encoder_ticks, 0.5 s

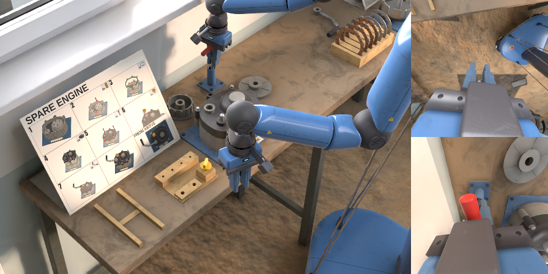R joints 0 38 40 -1 -74 111, 649 -217 105, 6 -2 -100, -94 34 -7, 10. L joints 21 6 104 0 -110 -69, 441 355 187, 0 0 -100, -74 -67 0, 19. Torso joints 830. Base. Camera 245 1430 1402, 18 -70 -70, -97 -25 0
2044,2480,2501,2031,1204,3308,10,2288,2117,3227,2047,799,1266,19,830,0,0,2048

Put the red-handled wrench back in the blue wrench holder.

2047,2482,2496,2038,1204,3304,41,2287,2118,3226,2046,799,1267,19,830,0,0,2048
